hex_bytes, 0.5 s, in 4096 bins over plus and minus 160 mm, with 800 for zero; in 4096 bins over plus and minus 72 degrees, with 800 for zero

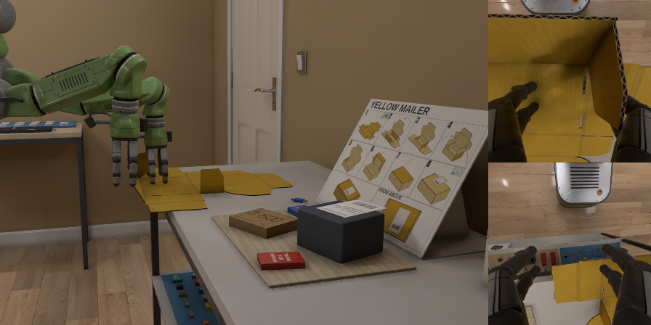R -287 249 1197, -8 99 11, -25 -13 96, 100, tips 18 -58 147, 18 58 147, -18 58 146, -18 -57 147. L -265 326 1527, 1 100 0, -25 0 97, 100, tips 18 58 146, 18 -58 146, -18 -59 146, -18 59 146. Base. Camera 1123, 0 18 98, 100 0 0

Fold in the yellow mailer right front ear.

71D7A3AFC7FA80B8003408008008008008008008008008008008008008047FF7FD80080080053C8008008008008008008008008008007E8800800800800
